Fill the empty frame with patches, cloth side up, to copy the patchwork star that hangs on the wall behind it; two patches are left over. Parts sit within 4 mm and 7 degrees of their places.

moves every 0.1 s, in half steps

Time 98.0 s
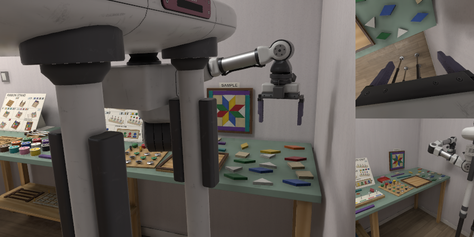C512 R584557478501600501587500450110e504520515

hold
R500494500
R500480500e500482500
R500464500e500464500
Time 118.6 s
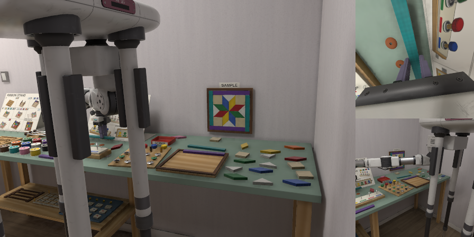C512 R384609659500600500541500591024e394541571

R533428469500528500500
R559454445500532498500
R575478429500534498500
R583490424498534498500
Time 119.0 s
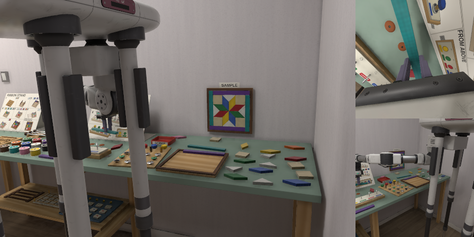C512 R396600648500600501560499580024e382532561

R587498420498534498500
R587498420498536498500
R587498420500536498500
R587500422500536500500
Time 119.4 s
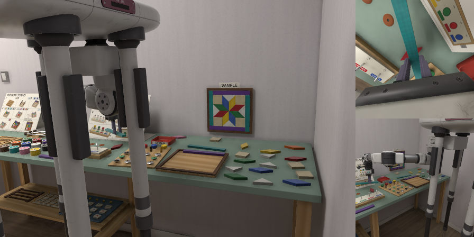C512 R413600632500600501578500562024e374529553

R587500422500536500500
R587500422498536498500
R587500422498536498500
R587500422500536500500
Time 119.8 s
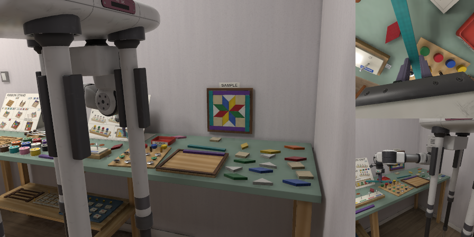C512 R429600618500600500590500543024e372527550

R587500422500536500500
R587500422500536498500
R585498422498536498500
R585498422498536500500
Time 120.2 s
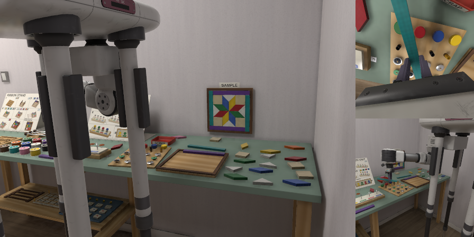C512 R449600600500600500599500515024e374525552

R585500422500536500500
R585500422500536500500
R585500422500536498500
R585498422498536498500
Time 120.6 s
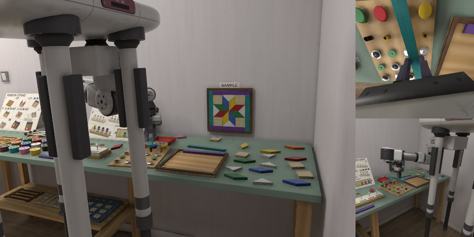C512 R466600585500600500599500490024e380524559

R585500422498536500500e551508551
R585502422500536500500e561512555
R579504429500530500500
R569506437500522500500
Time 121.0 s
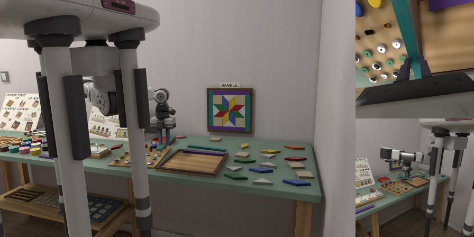C512 R483601569500600500594501467024e393526570

R551510453500514500500
R533516469
R518512486
R506506494
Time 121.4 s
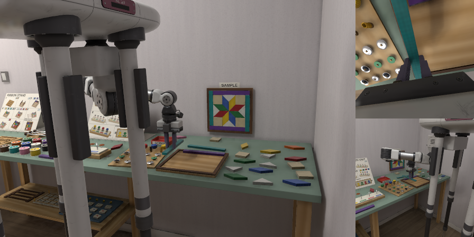C512 R489603564500600500593500463024e402527575

hold
hold
R498518500
R498534500
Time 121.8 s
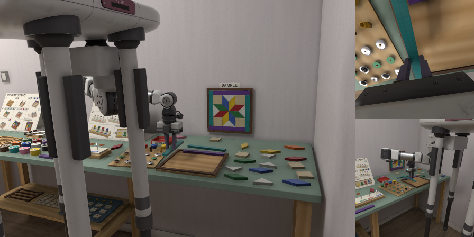C512 R489605564500600500593500463024e402528575

R496544500
R496542500
R498532498
R500520498
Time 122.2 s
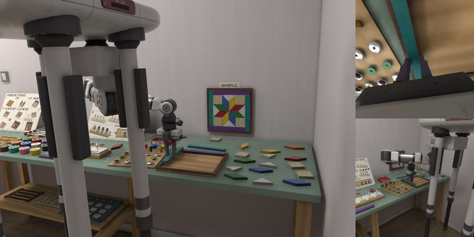C512 R489613564500600500593500463024e402532576

R502510500
R502508500
R500510504
R498514508500500500510
